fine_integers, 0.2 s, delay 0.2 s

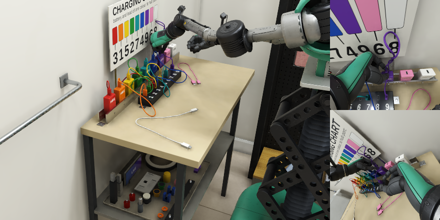R 564 -199 112, 7 98 -17, 99 -9 -9, 7, tips 15 31 124, 15 63 126, 6 44 74, -10 40 66, -21 39 60. L 680 -96 114, 13 -46 -88, -96 -28 0, 0, tips 11 -36 124, 16 -57 126, 6 -45 63, -10 -43 56, -22 -42 50. Base. Camera 28 1398 744, 33 -80 -50, -92 -40 4
56401,-19926,11184,-14365,-12151,-11056,721,1497,3107,12444,1538,6299,12560,628,4357,7399,-988,3996,6604,-2147,3885,5979,68009,-9550,11439,22254,-16711,5675,25,1123,-3578,12422,1581,-5701,12606,637,-4504,6263,-1033,-4312,5562,-2197,-4175,5045,0,0,0

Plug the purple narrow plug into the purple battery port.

56417,-19920,11151,-14367,-12149,-11053,705,1489,3114,12445,1484,6307,12512,620,4360,7362,-991,4000,6602,-2140,3882,5974,68028,-9560,11099,22248,-16705,5678,48,1722,-6006,11507,2080,-3217,11508,634,-4510,6262,-1055,-4338,5549,-2158,-4176,5044,2,-4,-2
